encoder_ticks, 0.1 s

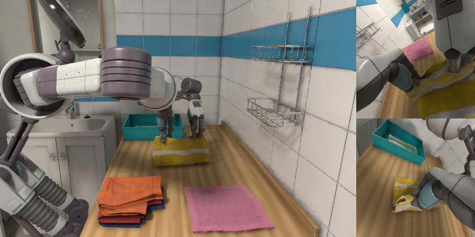R joints 136 53 -116 130 -102 42 -160, 559 -74 139, -2 -5 -100, 48 88 -5, 0, tips 21 41 154, 29 61 154, 6 62 155. L joints 102 30 -72 97 92 -63 -25, 707 -79 149, 0 -6 -100, -8 100 -6, 0, tips 20 -43 153, 30 -61 155, 6 -61 153. Torso joints 412. Base. Camera 365 -1188 543, 22 94 -26, 97 -22 1
3590,2654,733,3530,888,2522,226,0,21,41,154,29,61,154,6,62,155,3207,2395,1224,3154,3098,1333,1765,0,20,-43,153,30,-61,155,6,-61,153,412,0,0,2048

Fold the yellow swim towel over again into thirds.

3593,2701,732,3543,891,2522,207,0,24,73,143,29,44,146,7,53,150,3221,2355,1215,3136,3083,1319,1789,0,24,-70,143,29,-43,146,7,-55,150,412,0,0,2048
